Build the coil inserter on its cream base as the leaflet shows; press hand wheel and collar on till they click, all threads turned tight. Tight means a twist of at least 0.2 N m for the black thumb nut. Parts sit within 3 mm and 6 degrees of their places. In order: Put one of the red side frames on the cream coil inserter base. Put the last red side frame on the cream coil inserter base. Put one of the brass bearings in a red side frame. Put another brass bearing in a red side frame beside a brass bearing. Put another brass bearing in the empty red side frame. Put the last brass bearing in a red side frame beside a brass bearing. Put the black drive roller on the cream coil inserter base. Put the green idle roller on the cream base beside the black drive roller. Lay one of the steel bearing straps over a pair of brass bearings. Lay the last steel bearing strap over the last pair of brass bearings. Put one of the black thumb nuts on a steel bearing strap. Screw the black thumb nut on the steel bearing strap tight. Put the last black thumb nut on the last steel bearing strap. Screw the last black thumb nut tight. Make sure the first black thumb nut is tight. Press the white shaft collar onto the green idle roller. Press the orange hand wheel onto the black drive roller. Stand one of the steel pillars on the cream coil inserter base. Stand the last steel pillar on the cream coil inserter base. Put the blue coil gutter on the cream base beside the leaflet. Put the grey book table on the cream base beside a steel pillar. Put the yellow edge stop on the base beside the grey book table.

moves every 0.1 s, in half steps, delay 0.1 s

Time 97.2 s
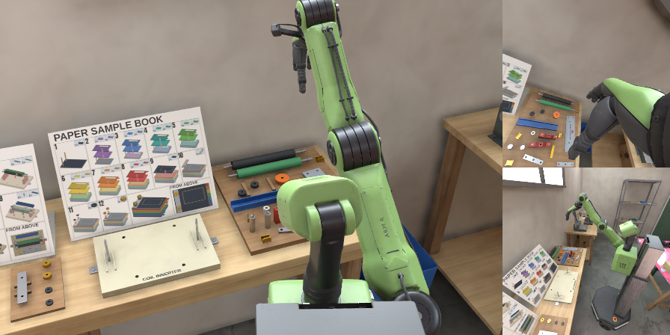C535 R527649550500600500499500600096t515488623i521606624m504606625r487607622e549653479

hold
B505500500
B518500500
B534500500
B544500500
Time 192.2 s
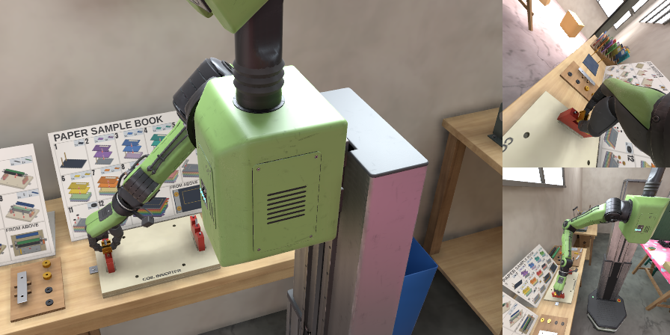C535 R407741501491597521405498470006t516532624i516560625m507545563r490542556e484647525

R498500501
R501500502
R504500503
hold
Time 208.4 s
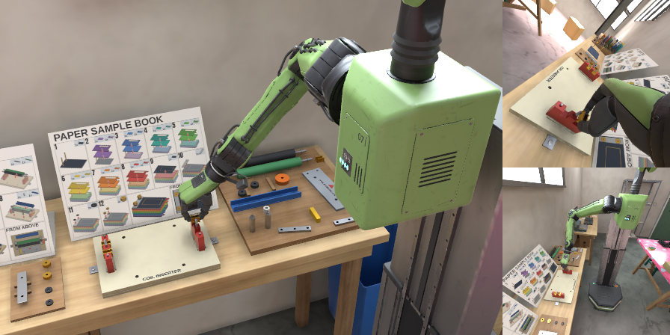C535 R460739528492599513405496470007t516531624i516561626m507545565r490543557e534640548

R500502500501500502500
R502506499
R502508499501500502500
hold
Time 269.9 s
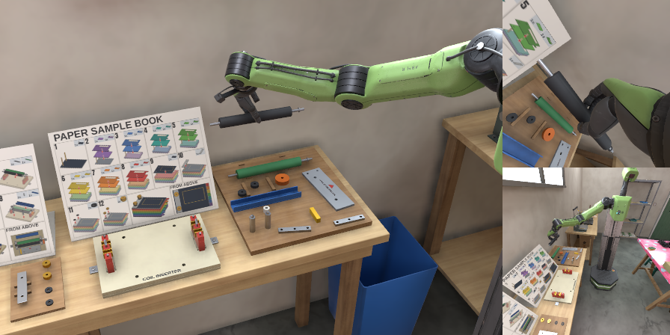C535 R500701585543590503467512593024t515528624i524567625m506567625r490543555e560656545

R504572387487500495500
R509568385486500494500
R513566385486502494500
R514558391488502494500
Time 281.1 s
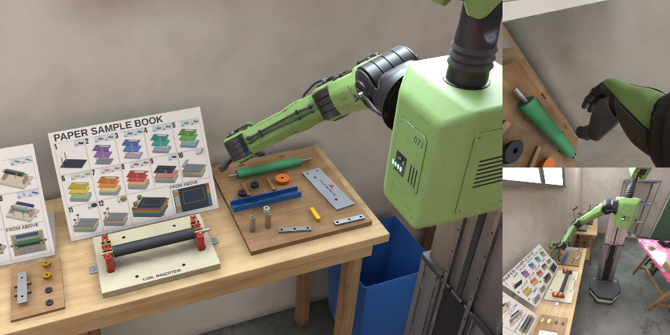C535 R506732600551573546466468589038t515520624i524573625m507574626r490540566e548663547

hold
hold
hold
hold
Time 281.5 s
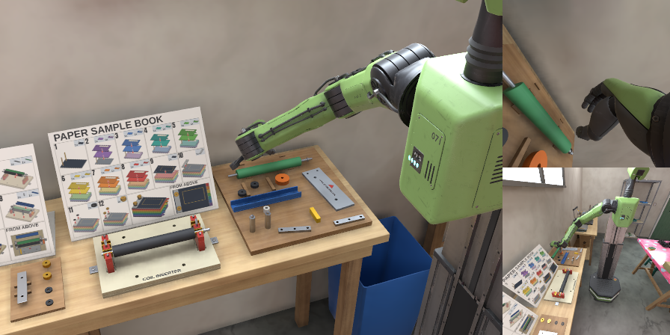C535 R510732602551573546466468589038t515520624i524573625m507574626r490540566e556663550

hold
hold
hold
hold
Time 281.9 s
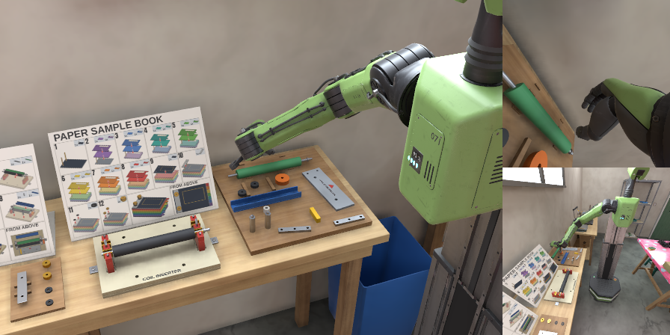C535 R510732602551573546466468589038t515520624i524573625m507574626r490540566e556663550

hold
hold
R503502501t500499500i500501500
R501522502495500503500m500501500
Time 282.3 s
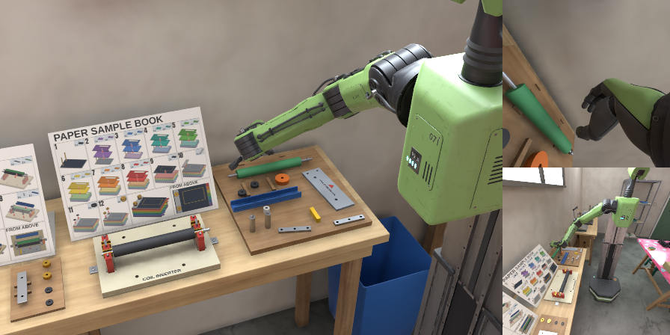C535 R510732602551573546466468589038t515520624i524573625m507574626r490540566e556663550

R498546501488500503500
R498562501485500505500
R501566502483498506500
R503562501485498505500
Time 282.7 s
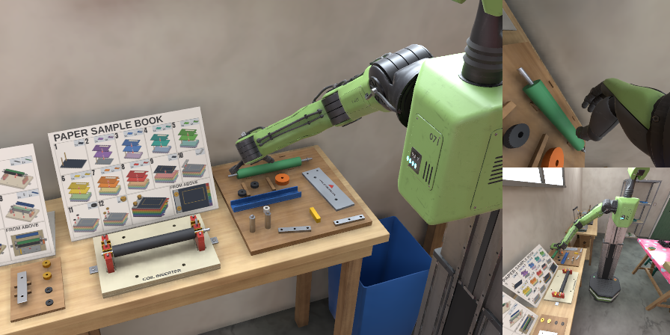C535 R510742602549578539467475591040t515519624i524574625m507574626r490540566e555667547

R502552499487500504500
R500536500491500504500
R500524500495500503500
R498512501496500502500
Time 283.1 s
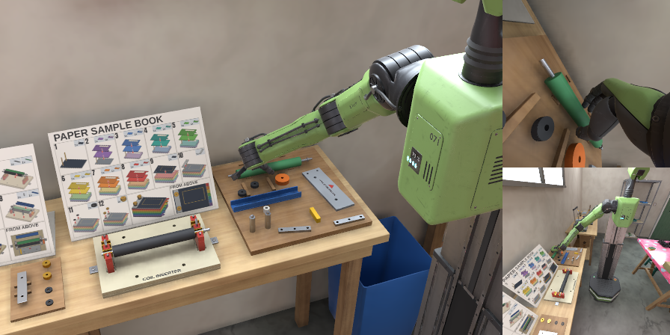C535 R510751602547582533468481593040t515519624i524574625m507574626r490540566e553672542

hold
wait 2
Rt500505500i500495500m500494500
hold
Rt500505500i500495500m500494500
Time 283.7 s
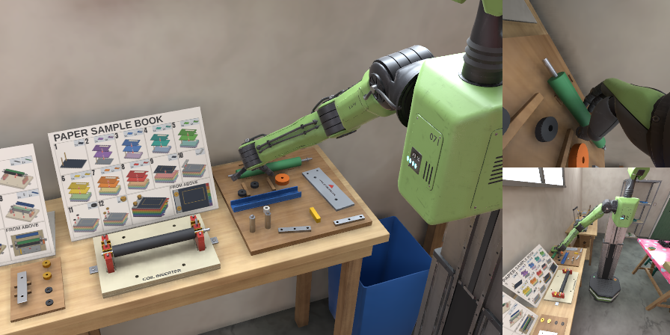C535 R510753602546583532468483593038t515520624i524573625m507573626r490540566e552672541

Rt500504500i500495500m500494500
Rt500504500i500495500m500494500
R502500499t500504500i500499500m500499499
Rt501505499i499498499m500496498
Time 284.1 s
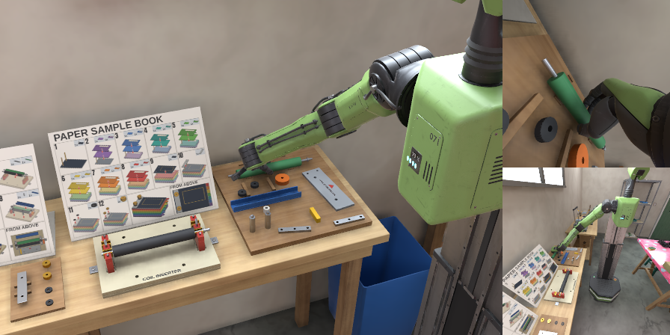C535 R510752602546583532468482593026t515526625i524567626m507567626r490540566e552672541

Rt502514496i499493498m499492496r500500498
Rt502522493i498488497m499487495r500500497
Rt502522492i499487496m499487495r500500497
Rt502523492m500486495r500500497
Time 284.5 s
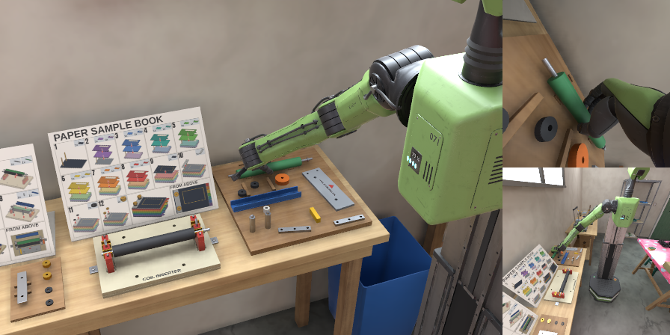C535 R510753602546583532468482593024t515528624i524567625m506566625r490540564e552672541

Rr500500497
R499496498t502522493r500500497
R499492498503500501500r500500497
R499482494504500500500
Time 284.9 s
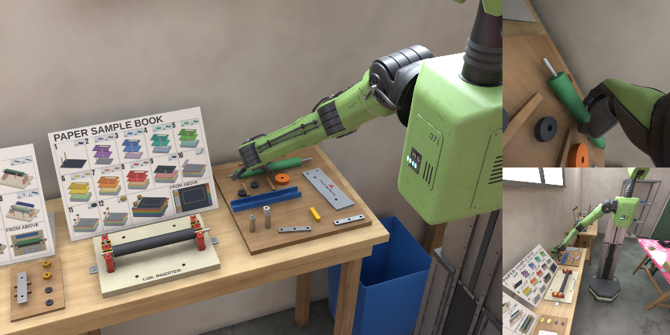C535 R510752602547583532468482593023t515528624i524566625m507566625r490540560e552672541

R496470487506500499500t502523492m498488495r500501498
R492454470510502497500
R488434448513506494500
R482422426511508490500r500501499
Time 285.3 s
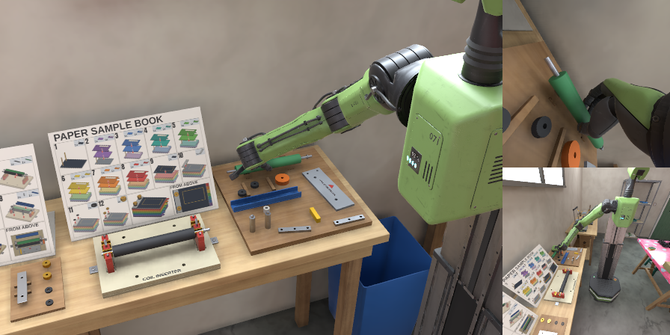C535 R509745598548580536468477592023t515528624i524566625m506565625r490541558e554670544

R471418412507510488500
R458416407501508488500
R442416406494502492500m500489496r500501499
R430420409488490493500
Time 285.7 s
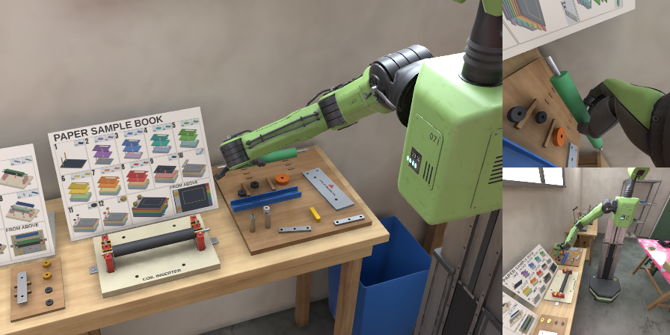C535 R502729580555575536471476593023t516527624i524566625m505565625r490542557e552669545

R423424413482480495500
R418432413480470496500
R415440410476462496500
R409452408472458491500
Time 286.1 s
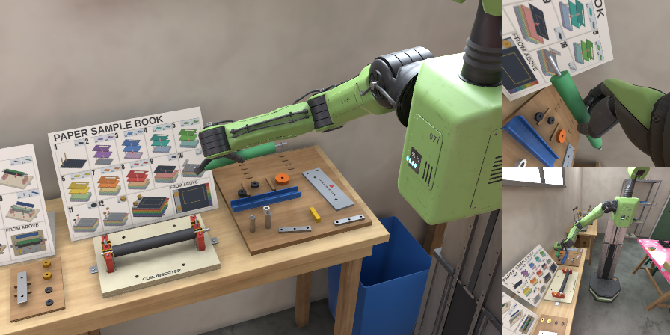C535 R486714562551578536456489589023t516528624i524566625m506565625r490543556e544669542

R401462410467462487500
R398474416464472484500
R397482425460486481500
R409488435460500481500t500523492m500489496
